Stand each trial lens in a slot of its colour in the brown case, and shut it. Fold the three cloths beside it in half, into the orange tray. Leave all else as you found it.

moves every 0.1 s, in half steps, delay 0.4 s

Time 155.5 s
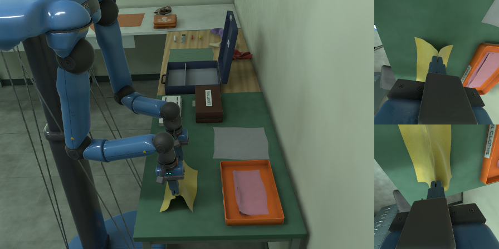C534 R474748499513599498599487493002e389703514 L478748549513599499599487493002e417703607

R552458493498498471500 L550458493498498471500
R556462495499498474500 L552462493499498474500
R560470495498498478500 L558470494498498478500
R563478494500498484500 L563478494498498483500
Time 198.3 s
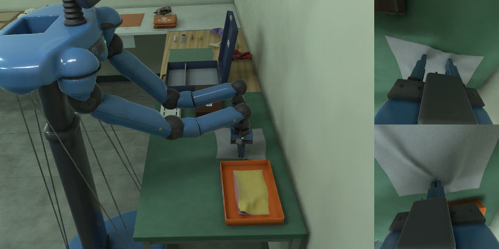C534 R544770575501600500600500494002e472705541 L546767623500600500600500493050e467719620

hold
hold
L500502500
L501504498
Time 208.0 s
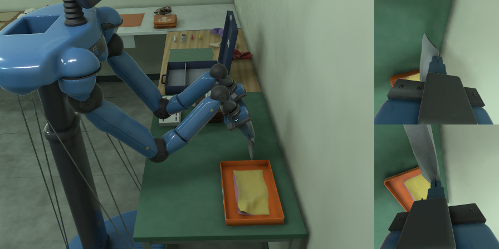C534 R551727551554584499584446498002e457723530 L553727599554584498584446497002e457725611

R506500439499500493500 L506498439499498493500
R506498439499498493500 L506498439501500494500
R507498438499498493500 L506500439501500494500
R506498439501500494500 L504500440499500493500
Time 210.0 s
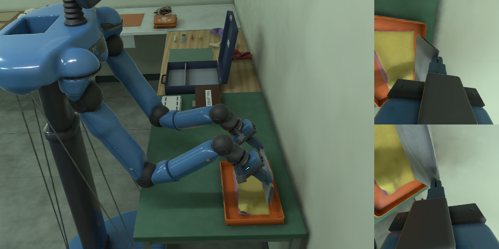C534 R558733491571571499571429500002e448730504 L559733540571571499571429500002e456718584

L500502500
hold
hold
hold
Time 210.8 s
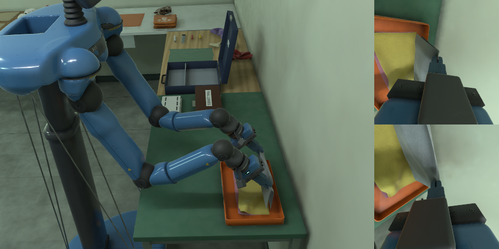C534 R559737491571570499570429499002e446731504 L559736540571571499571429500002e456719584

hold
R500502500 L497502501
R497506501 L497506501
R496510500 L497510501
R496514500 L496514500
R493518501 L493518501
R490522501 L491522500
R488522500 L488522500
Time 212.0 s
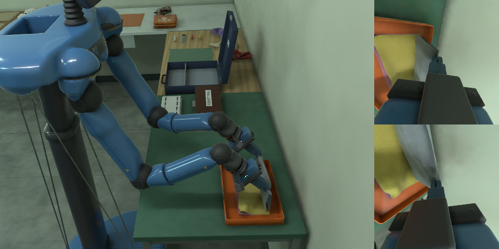C534 R557741492571570499570429499002e443732504 L558741540571571499571429500002e454721585

R481516501 L481518501
R481516501 L481518501
R481518501 L481518501
R482518499 L481516501
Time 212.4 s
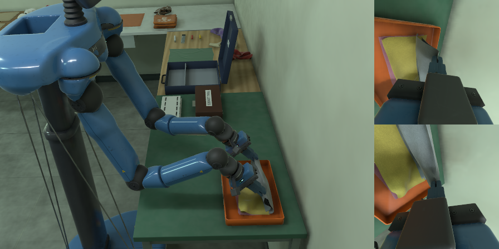C534 R554746491571570499570429499002e439734505 L554746540571571499571429500002e450723587

R479518500 L479516500
R479516500 L479518500
R479516500 L479516500
R479516500 L479516500
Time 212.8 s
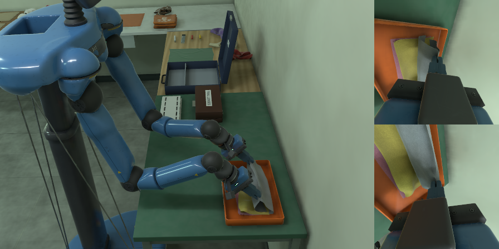C534 R549750492571570499570429499002e434736506 L550750540571571499571429500002e447726588

R479516500 L479514500
R479514500 L478514502
R477514501 L478516502
R477514501 L478514499
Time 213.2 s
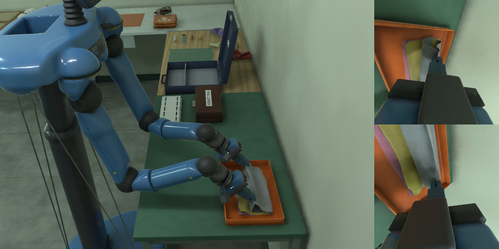C534 R545754492571570499570429499002e429738506 L546754540570571499571430500002e443728590

R478514499 L478514499
R479512500 L478512502
R478512502 L478512502
R483512502 L481512501
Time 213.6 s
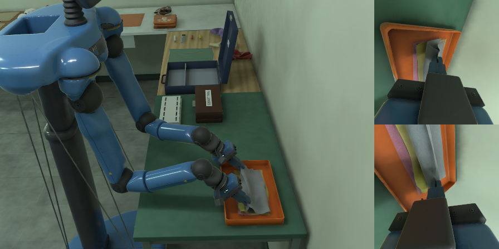C534 R540757492571570499570429499002e423739507 L541757540571571499571429500002e439730591

R487508499 L487508499
R489506499 L491506500
R493504501 L493504501
hold
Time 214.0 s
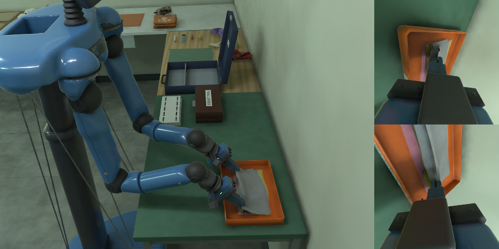C534 R535760492571570499570429499002e418740508 L536760540570571499571430500002e436732593

hold
L500500500
hold
R498500499
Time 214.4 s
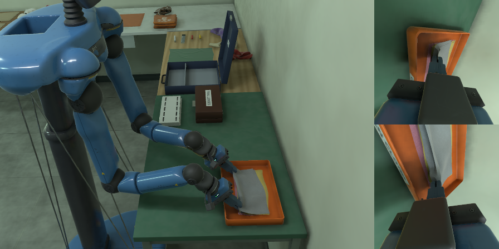C534 R533762492571570499570429499002e415740509 L534762540571571499571429500002e434733594

R496500500 L497500501
R493500501500502500500 L496500500501502498500
R493500501 L496500500
R491500500500502500500 L495498502500502500500
R491500500 L495500502
R493500501500502500500 L496500500500502500500
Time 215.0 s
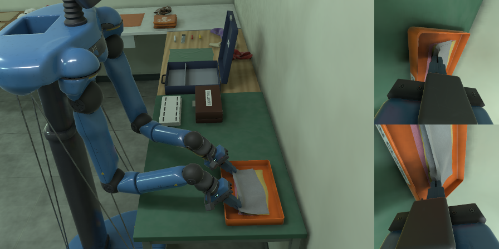C534 R532762492571570499570429499002e415740509 L533762540571571499571429500002e434733594

hold
hold
hold
R500500500500500500513 L500500500500500500513
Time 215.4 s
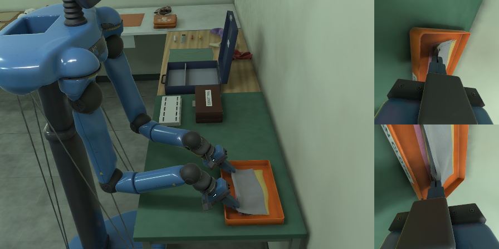C534 R531762492571570498570429498002e413740509 L532762540571571498571429498002e433734595

hold
hold
hold
hold
hold
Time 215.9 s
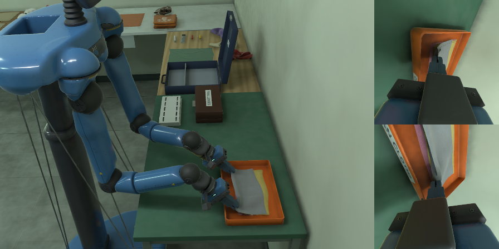C534 R530763492571570498570429498002e413740509 L532762540571571498571429498003e433734595

hold
hold
hold
R496496500 L495496502
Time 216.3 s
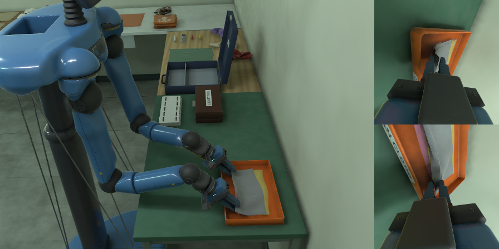C534 R530762492571570498570429498015e413740509 L532762540571571498571429498015e433734595

R491490500 L490492501
R486484501 L487486499
R481480501 L482480499
R479478500 L479476500
R480474498 L479472500
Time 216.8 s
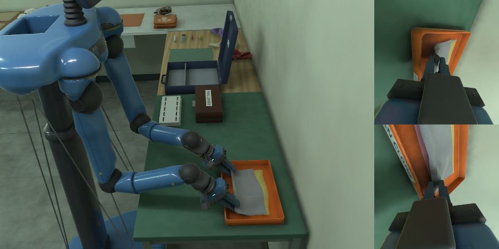C534 R530762492571570498570429498015e412740509 L531762540571571498571429498015e432734595

R483470497499500502500 L482470504499500502500
R485470498500498504500 L484470505500498504500
R486470497500498504500 L485470506502498505500
R489468496500500504500 L486468504
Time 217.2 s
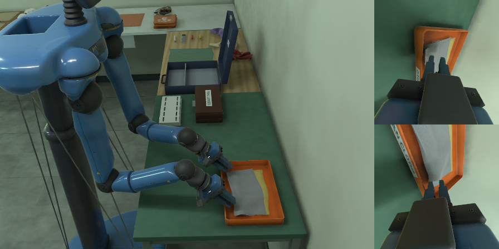C534 R526757492571570498570429498015e410740510 L527757540571571498570429498015e430735596

R490468497500500504500 L489470503500500504500
R490472497 L489474503
R492480498501498503500 L492480502501498503500
R497488498 L495486502
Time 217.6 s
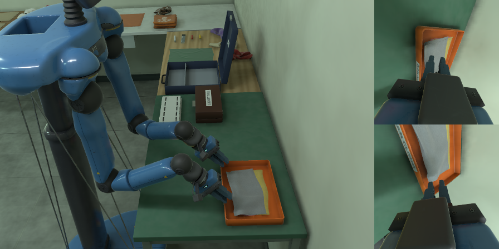C534 R522751491569572498572431499015e410740510 L524750541569572498572431498015e430735596

R498494499
R500498500 L500498500
hold
hold
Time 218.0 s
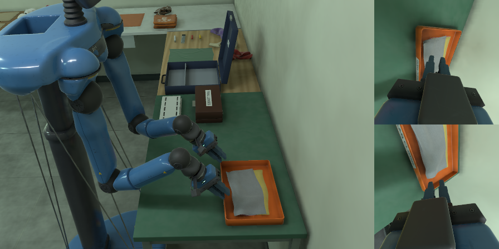C534 R520745490567574499574433499015e413740509 L521745542567574499574433499015e431734595

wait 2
R495496497500500500540 L497496510500500500540
R491490495500500500540 L493490521500500500540
R486484492500500500540 L488484534500500500540
R481480489500500500540 L484480546500500500540
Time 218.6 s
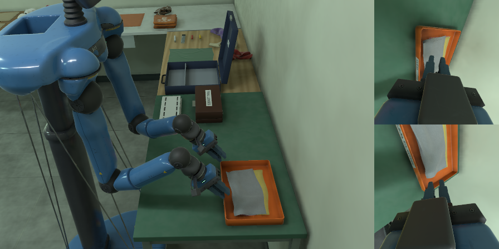C534 R520745490567574499574433499015e413740509 L521745542567574499574433499015e431734594

R477476485500500500540 L482478556500500500540
R475474484500500500540 L480474560500498500540
R475474484500500500539 L480474560500498500534
R475474484 L480476560
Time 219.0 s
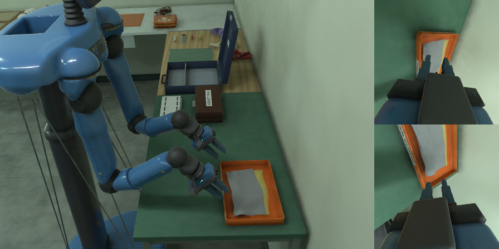C534 R518742489567574499574433499034e413740509 L519742547567574499574433499038e429735597

R477474485 L480474560
R477474485 L481474558
R477476485 L482476556
R480478487 L484478549
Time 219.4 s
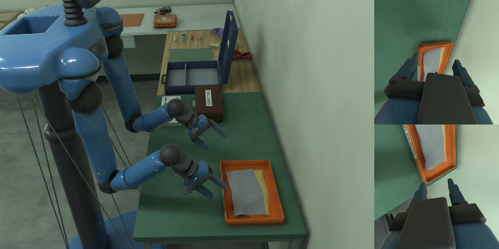C534 R512737485568574499574432499062e412740508 L515737561567574499574433499094e425737603

R485484489 L487484536
R491488492 L491490525
L495496513
L500498504
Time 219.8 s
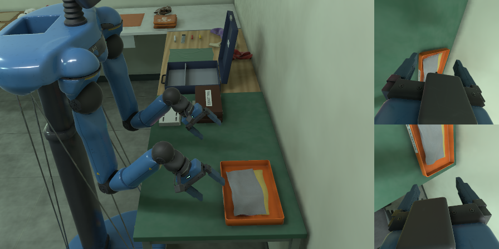C534 R507731482567574499574433499094e413740508 L510731573567574499574433499094e421739608

R500500500
hold
hold
hold
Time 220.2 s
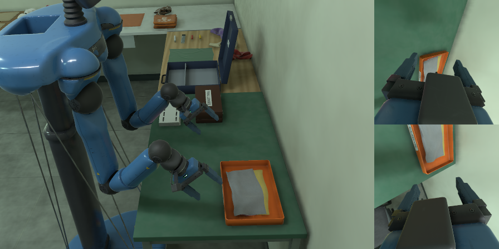C534 R505729480567574499574433499094e413740507 L509729578567574499574433499094e420739611

hold
hold
hold
hold
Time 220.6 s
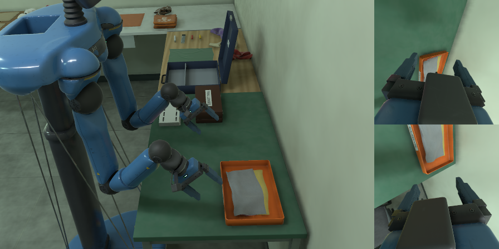C534 R505729480567574499574433499094e413740507 L509729578567574499574433499094e420739610

hold
hold
hold
hold
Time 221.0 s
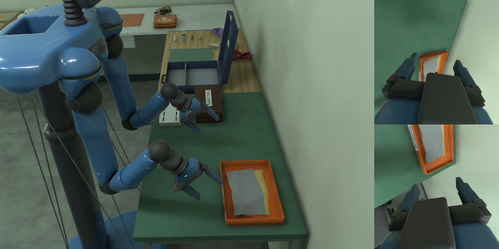C534 R505729480567574499574433499094e413740507 L509729578567574499574433499094e420739610

done
